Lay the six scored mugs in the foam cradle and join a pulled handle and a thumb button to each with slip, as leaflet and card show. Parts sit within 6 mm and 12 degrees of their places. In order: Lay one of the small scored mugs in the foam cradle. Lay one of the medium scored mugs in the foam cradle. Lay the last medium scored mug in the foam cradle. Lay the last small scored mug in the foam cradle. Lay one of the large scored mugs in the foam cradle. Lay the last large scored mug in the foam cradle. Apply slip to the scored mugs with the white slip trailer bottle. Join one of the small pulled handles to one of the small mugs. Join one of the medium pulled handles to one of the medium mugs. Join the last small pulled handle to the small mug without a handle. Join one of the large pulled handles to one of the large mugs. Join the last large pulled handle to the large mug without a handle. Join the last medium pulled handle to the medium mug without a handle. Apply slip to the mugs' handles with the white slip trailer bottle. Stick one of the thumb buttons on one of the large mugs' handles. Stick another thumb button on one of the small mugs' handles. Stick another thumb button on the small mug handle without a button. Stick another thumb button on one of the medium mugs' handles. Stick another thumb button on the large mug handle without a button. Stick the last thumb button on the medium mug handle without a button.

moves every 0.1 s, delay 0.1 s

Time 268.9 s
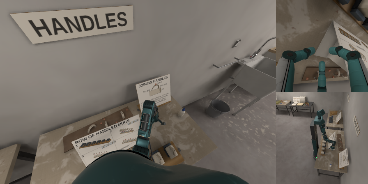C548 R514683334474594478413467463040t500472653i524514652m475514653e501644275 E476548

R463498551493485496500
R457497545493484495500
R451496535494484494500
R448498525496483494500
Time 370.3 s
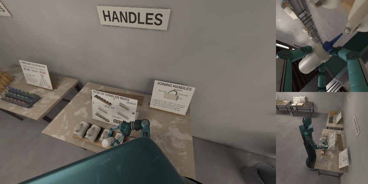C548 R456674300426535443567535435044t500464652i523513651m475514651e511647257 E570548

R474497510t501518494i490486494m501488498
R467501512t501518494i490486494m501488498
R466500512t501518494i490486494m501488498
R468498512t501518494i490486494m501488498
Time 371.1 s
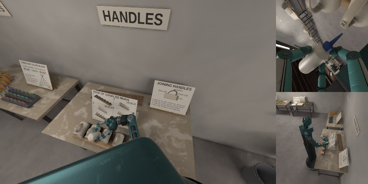C548 R432672309426535442567535435044t500464652i523513651m475514651e503644268 E570548

R494500502t501518494i490486494m501488498
Rt501518494i490486494m501488498
R500500500t501518494i490486494m501488498
Rt501518494i490486494m501488498
Rt501518494i490486494m501488498
R500500499t501518494i490486494m501488498
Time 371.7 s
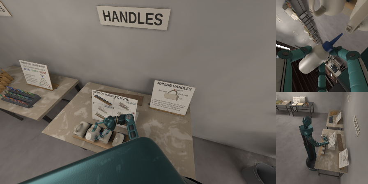C548 R429672309426535443567535435044t500464652i523513651m475514651e502643269 E570548

R500502497t501518494i490486494m501488498
R500504496t501518494i490486494m501488498
R500505498t501518494i490486494m501488498
R501505500t501518494i490486494m501488498
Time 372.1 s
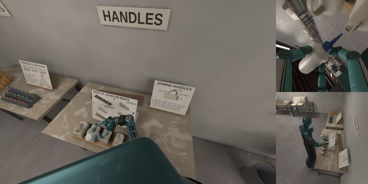C548 R429673308426535443567535435044t500464652i523513651m475514651e502643269 E570548

R501504502t501518494i490486494m501488498
R501503502t501518494i490486494m501488498
R501501501t501518494i490486494m501488498
R501499500t501518494i490486494m501488498
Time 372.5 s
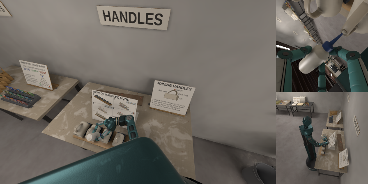C548 R430675309426535443567535435044t500464652i523513651m475514651e502643270 E570548

R499496498t501518494i490486494m501488498
R497493497t501518494i490486494m501488498
R491491500t501518494i490486494m501488498
R483491503t501518494i490486494m501488498
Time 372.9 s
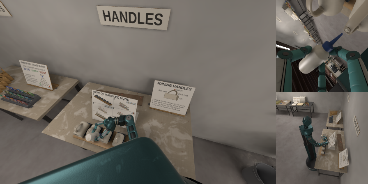C548 R429673308426535443567535435044t500464652i523513651m475514651e501643269 E570548

R473494506t501518494i490486494m501488498
R467496507t501518494i490486494m501488498
R466495507t501518494i490486494m501488498
R469493506t501518494i490486494m501488498
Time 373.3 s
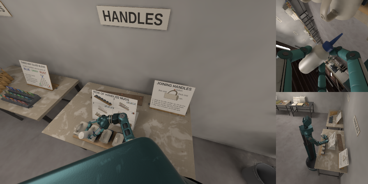C548 R416671311426535442567535435044t500464652i523513651m475514651e496641273 E570548

R474492504t501518494i490486494m501488498
R478493503t501518494i490486494m501488498
R483495503t501518494i490486494m501488498
R488498502t501518494i490486494m501488498
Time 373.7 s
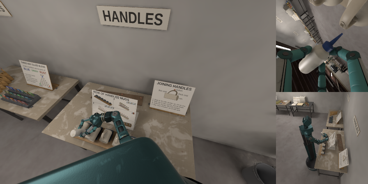C548 R405668313426535442567535435044t500464652i523513651m475514651e490637278 E570548

Rt501518494i490486494m501488498
Rt501518494i490486494m501488498
Rt501518494i490486494m501488498
Rt501518494i490486494m501488498
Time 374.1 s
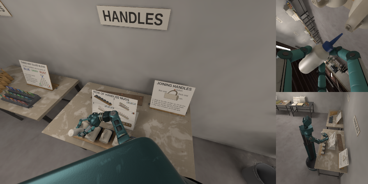C548 R403668313426535443567535435044t500464652i523513651m475514651e488635279 E570548

R499500499t501518494i490486494m501488498
R498503497t501518494i490486494m501488498
R497505496t501518494i490486494m501488498
R499506498t501518494i490486494m501488498
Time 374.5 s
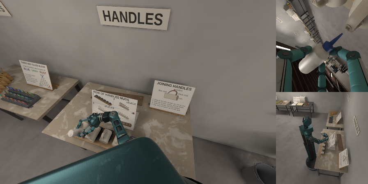C548 R402669313426535443567535435044t500464652i523513651m475514651e488635279 E570548

R501505501t501518494i490486494m501488498
R501504502t501518494i490486494m501488498
R501502502t501518494i490486494m501488498
R501501501t501518494i490486494m501488498
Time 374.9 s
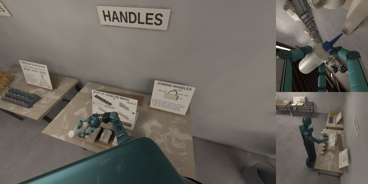C548 R402671313426535443567535435044t500464652i523513651m475514651e487635280 E570548

Rt501518494i490486494m501488498
R499497498t501518494i490486494m501488498
R497494498501501500500t501518494i490486494m501488498
R490492501501503501500t501518494i490486494m501488498
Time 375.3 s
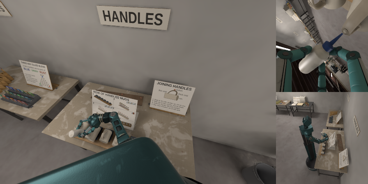C548 R402670313426535443567536435044t500464652i523513651m475514651e487635280 E570548

R481493505500505501500t501518494i490486494m501488498
R471497509500508501500t501518494i490486494m501488498
R464502512500511501500t501518494i490486494m501488498
R463502512500512500500t501518494i490486494m501488498
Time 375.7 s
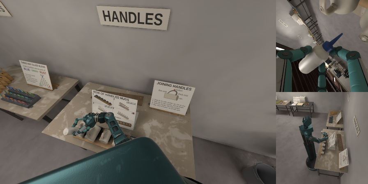C548 R392669316420534450560537429044t500464652i523513651m475514651e484634280 E570548

R465499511500512499500t501518494i490486494m501488498
R469496509500511499500t501518494i490486494m501488498
R475495507500509499500t501518494i490486494m501488498
R482497505500507500500t501518494i490486494m501488498
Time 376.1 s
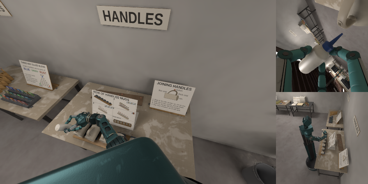C548 R377668321414535464548536420044t500464652i523513651m475514651e475629281 E570548

R488499504500505500500t501518494i490486494m501488498
R495501502t501518494i490486494m501488498
Rt501518494i490486494m501488498
Rt501518494i490486494m501488498
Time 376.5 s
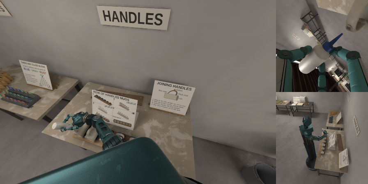C548 R373668322412535469543535417044t500464652i523513651m475514651e472627281 E570548

Rt501518494i490486494m501488498
Rt501518494i490486494m501488498
Rt501518494i490486494m501488498
R499502499t501518494i490486494m501488498
R497505497t501518494i490486494m501488498
R498506497t501518494i490486494m501488498
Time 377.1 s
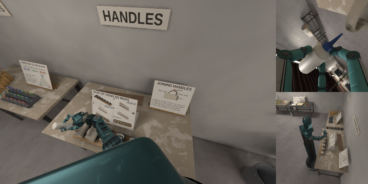C548 R373668322412535469543535417044t500464652i523513651m475514651e471627281 E570548

R501505499t501518494i490486494m501488498
R502504501t501518494i490486494m501488498
R502503501t501518494i490486494m501488498
R501502501t501518494i490486494m501488498
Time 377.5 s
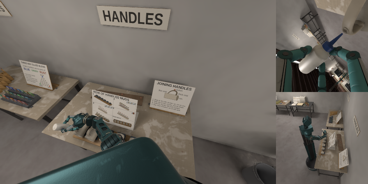C548 R372671322412535469543535417044t500464652i523513651m475514651e470625283 E570548

Rt501518494i490486494m501488498
R500498499t501518494i490486494m501488498
R498495498t501518494i490486494m501488498
R499492502502500500500t501518494i490486494m501488498
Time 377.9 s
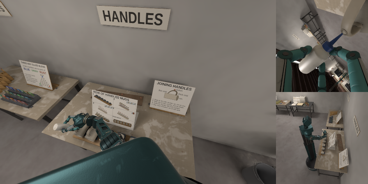C548 R372671322412535469543535417044t500464652i523513651m475514651e470624283 E570548

R503488511506501500500t501518494i490486494m501488498
R507486522509503500500t501518494i490486494m501488498
R510484530512505500500t501518494i490486494m501488498
R514482537515506500500t501518494i490486494m501488498
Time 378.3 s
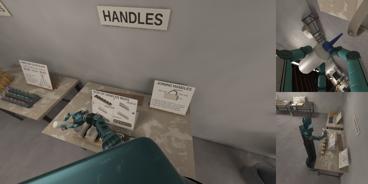C548 R373667327411538474542542419044t500464652i523513651m475514651e472626282 E570548

R519481543518508499500t501518494i490486494m501488498
R523479546519509498500t501518494i490486494m501488498
R527480546519509497500t501518494i490486494m501488498
R530481546519510497500t501518494i490486494m501488498
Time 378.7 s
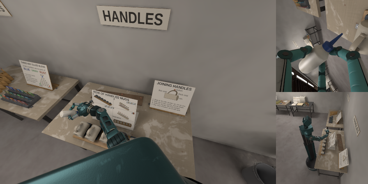C548 R381659346410544494534561428044t500464652i523513651m475514651e476627285 E570548

R532481545519510496500t501518494i490486494m501488498
R534482543518510495500t501518494i490486494m501488498
R536483542517510495500t501518494i490486494m501488498
R539485540516511494500t501518494i490486494m501488498
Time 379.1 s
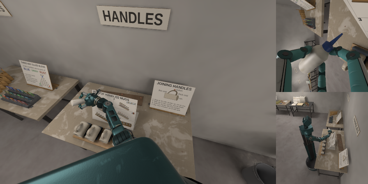C548 R395651367415548521530577444044t500464652i523513651m475514651e482627288 E570548

R542486537516511494500t501518494i490486494m501488498
R544488534515511493500t501518494i490486494m501488498
R546489533513511492500t501518494i490486494m502488498
R548492530512512492500t501518494i490486494m502488498
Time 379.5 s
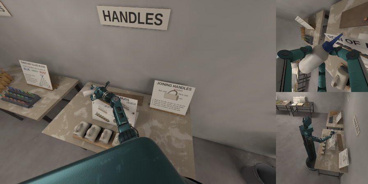C548 R414645384425548546530586459044t500464652i523513651m475514651e488628290 E570548

R550494528512512492500t501518494i490486494m502488498
R551497525511511491500t501518494i490486494m502488498
R553499522510511490500t501518494i490486494m502488497
R555502519509512490500t501518494i490486494m502488497
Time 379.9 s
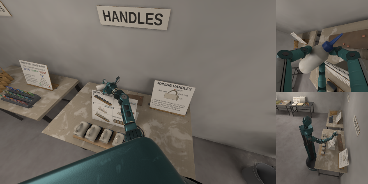C548 R436642398441547566535588469044t500464652i523513651m475514651e495629291 E570548

R556504516508512490500t501518494i490486494m502488497
R540503510505508493500t501518494i490486494m501488498
R517501504502503497500t501518494i490486494m501488498
Rt501518494i490486494m501488498
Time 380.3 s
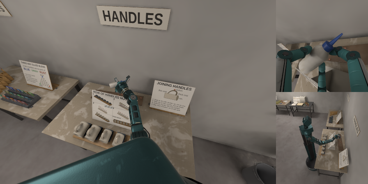C548 R459644405459546579543586472044t500464652i523513651m475514651e501632289 E570548

Rt501518494i490486494m502488498
R499500499t501518494i490486494m502488498
Rt501518494i490486494m502488498
Rt501518494i490486494m502488498
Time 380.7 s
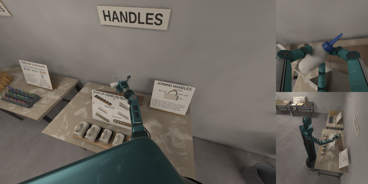C548 R460644405460546579543586473044t500464652i523513651m475514651e502632290 E570548

R501499499t501518494i490486494m502488498
Rt501518494i490486494m502488497
Rt501518494i490486494m502488497
Rt501518494i490486494m502488497
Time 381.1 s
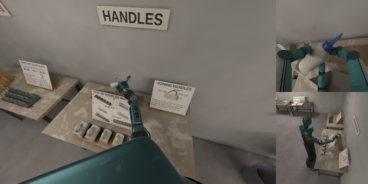C548 R459644405460546579543586473044t500464652i523513651m475514651e502632289 E570548

Rt501518494i490486494m501488498
R506500500501501499500t501518494i490486494m501488498
R527504503502506495500t501518494i490486494m501488498
R547508506504509491500t501518494i490486494m502488498
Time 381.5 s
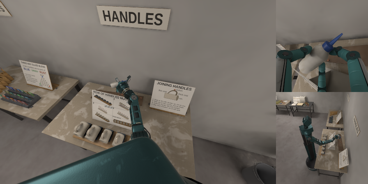C548 R460644405460545580544586473044t500464652i523513651m475514651e502632289 E570548

R556511505504510490500t501518494i490486494m502488498
R558513502504511489500t501518494i490486494m502488498
R557514499503511489500t501518494i490486494m502488498
R555516496502510489500t501518494i490486494m502488498
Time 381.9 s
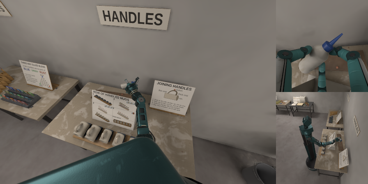C548 R484649407480545587552580470044t500464652i522513651m475514651e508635286 E570548

R554517494502509488500t501518494i490486494m502488497
R554518491501509488500t501518494i490486494m502488497
R554518487500510488500t501518494i490486494m502488497
R553518484500509488500t501518494i490486494m502488498
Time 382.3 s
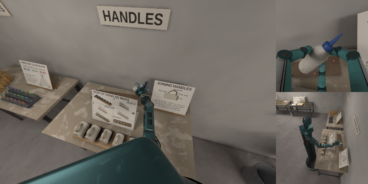C548 R509656405501544590561571464044t500464652i522513651m475514651e514638281 E570548

R552517482500508487500t501518494i490486494m501488498
R551517479500508487500t501518494i490486494m502488498
R550516476500508486500t501518494i490486494m502488498
R550515474500508484500t501518494i491486494m502488498
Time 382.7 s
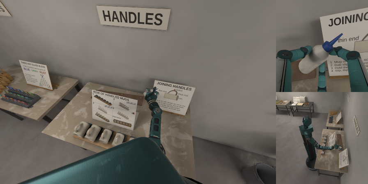C548 R533664397521542588568558456044t500464652i522513651m475514651e519641274 E570548

R549513471499507483500t501518494i491486494m502488498
R547512469499506483500i491486494m502488497
R546511467499505482500t501518494i491486495m502488498
R545510464499504481500t501518494i491486495m502488498
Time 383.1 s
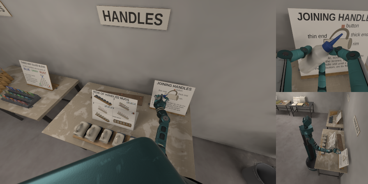C548 R555670384540535585576539448044t500464652i522513651m475514651e522644266 E570548

R544511461498504480500t501518494i491486495m502488498
R541512460497503481500i491486494m502488497
R539514459497502483500t501518494i491486494m502488497
R537518458496502484500i491486494m502488497
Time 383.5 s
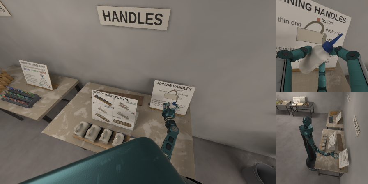C548 R574675367553524582581515443044t500464652i522513651m475514651e523646257 E570548

R533520458495502486500t501518494i491486495m501488498
R529521459495501489500t501518494i491486494m501488498
R525521461496501492500t501518494i491486494m501488498
R520521464496500493500t501518494i491486494m502488498
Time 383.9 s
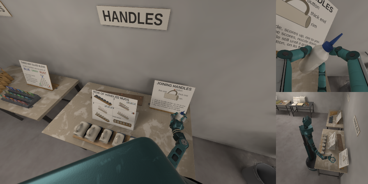C548 R589683349558517579581493442044t500464652i522513651m475514650e525647251 E570548

R516520468497500494500t501518494i491486495m502488498
R512519472498501496500t501518494i491486495m502488498
R509517477498501498500t501518494i491486495m502488498
R506516482499500498500t501518494i491486494m502488498
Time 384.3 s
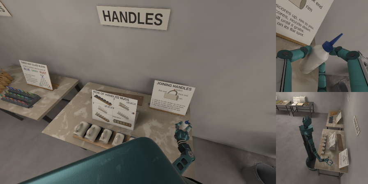C548 R597692334560515579580484442044t500464652i522513651m475514651e528647249 E570548

R503513489499500499500t501518494i491486494m502488498
R501511494t501518494i491486494m502488498
R501505497t501518494i491486495m502488498
Rt501518494i491486495m502488498
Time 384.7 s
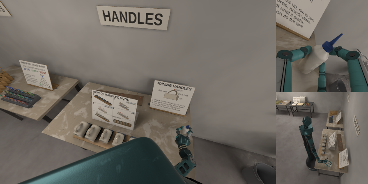C548 R598699328560515579580481443044t500463652i522513651m475514651e531646249 E570548

Rt501518494i491486495m502488498
R499500500i491486494m502488497
Rt501518494i491486494m502488498
Rt501518494i491486494m502488498
R500500501t501518494i491486495m501488498
Ri491486494m502488497
